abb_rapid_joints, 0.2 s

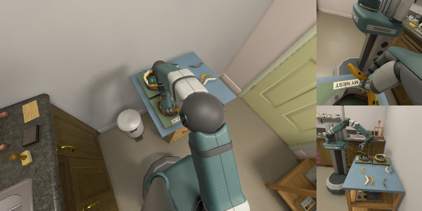R joints -79 50 73 99 -146, 176 445 128, 30 -23 -93, -60 -80 0, 3, tips 15 33 125, 16 59 126, 7 44 70. Torso joints 608. Base. Head 62 63. Camera -31 229 740, 21 40 -89, 88 -47 0
MoveAbsJ [-79.3,50.2,73.4,98.7,-146.2], vmax, fine, tool0;
g_MoveTo 3.5;
Set_thumb [15.5,33.1,124.6];
Set_index [16.0,59.4,126.1];
Set_middle [6.7,43.7,70.4];
Set_torso [608.4];
Set_base [0.0,0.0,0.0];
Set_head [62.1,63.0];

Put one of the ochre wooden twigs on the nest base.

MoveAbsJ [-79.4,51.3,73.5,97.6,-146.1], vmax, fine, tool0;
g_MoveTo 0.5;
Set_thumb [15.2,36.3,123.8];
Set_index [15.9,55.5,125.1];
Set_middle [6.7,43.7,70.3];
Set_base [-0.2,0.0,0.0];
